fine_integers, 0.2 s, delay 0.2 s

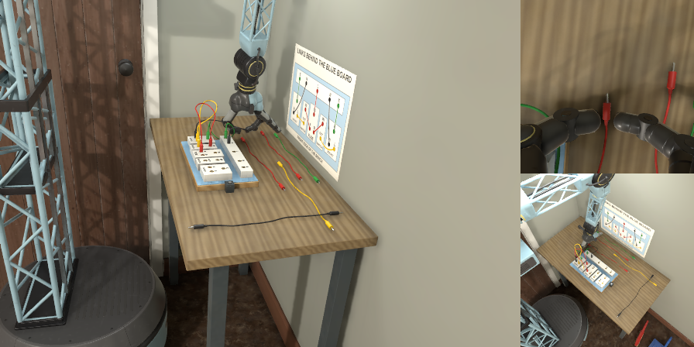R 595 124 37, 3 26 -96, 99 12 7, 14, tips 0 -20 158, 30 122 160, 0 18 160, -30 125 157. Camera 265 -1342 616, 24 86 -44, 97 -23 8
59527,12414,3677,-19615,-22330,-3332,1417,0,-1987,15795,3034,12182,15957,0,1761,15980,-3034,12484,15681

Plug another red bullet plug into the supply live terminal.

59466,12276,2814,-19572,-22458,-3450,1389,0,-1950,15738,3034,12590,15554,0,1766,15972,-3034,12460,15758
